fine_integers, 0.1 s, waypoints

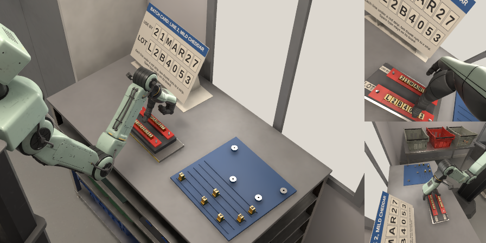R 625 -106 886, -19 15 -97, 87 -43 -24, 72, tips 19 -5 148, 19 118 150, 8 53 89, -13 48 80. Camera -517 -743 2249, 62 28 -73, 42 -91 0
62465,-10644,88571,-24704,-15330,1255,7158,1907,-519,14844,1945,11806,14990,832,5292,8919,-1337,4811,7956

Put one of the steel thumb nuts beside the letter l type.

62510,-10993,88917,-24698,-15330,1268,6440,1925,1,14869,1944,11217,14951,833,5293,8930,-1338,4816,7909
